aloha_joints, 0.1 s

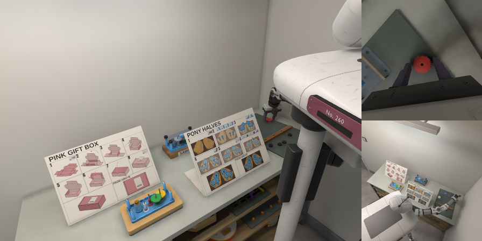R joints 34 83 -88 40 -98 71 4, 976 -161 30, 26 1 -96, 5 -100 0, 57. Torso joints 661. Base. Camera -270 436 730, 89 2 -46, -3 -100 -9
[0.587, 1.441, -1.529, 0.696, -1.703, 1.233, 0.062, 0.52, 0.661, 0.000, 0.000, 0.000]

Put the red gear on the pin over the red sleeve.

[0.584, 1.441, -1.528, 0.693, -1.703, 1.232, 0.062, 0.15, 0.661, 0.000, 0.000, 0.000]
